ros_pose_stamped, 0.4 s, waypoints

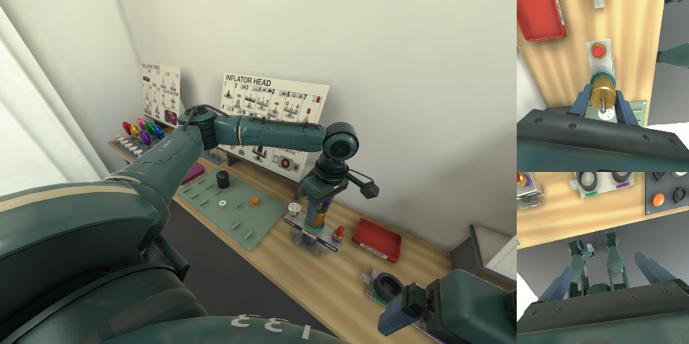R 243 -99 215, 0 0 -100, 0 -100 0, 110. L 438 114 134, 0 0 -100, -94 35 0, 41. Base. Camera 98 53 496, 63 49 -60, 61 -79 0
right_pose: {position: {x: 0.2429, y: -0.0988, z: 0.2153}, orientation: {x: 1.000, y: 0.000, z: 0.000, w: 0.000}}
right_gripper: {position: 0.1100}
left_pose: {position: {x: 0.4383, y: 0.1143, z: 0.1339}, orientation: {x: -0.570, y: 0.822, z: -0.001, w: 0.000}}
left_gripper: {position: 0.0409}
base: {forward: 0.0000, left: 0.0000, turn_left: 0.000}

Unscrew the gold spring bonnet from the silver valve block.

right_pose: {position: {x: 0.2434, y: -0.0987, z: 0.2154}, orientation: {x: 1.000, y: 0.000, z: 0.000, w: 0.000}}
left_pose: {position: {x: 0.4397, y: 0.1143, z: 0.1339}, orientation: {x: -0.871, y: 0.491, z: -0.001, w: -0.004}}
left_gripper: {position: 0.0293}
base: {forward: -0.0001, left: -0.0001, turn_left: 0.000}
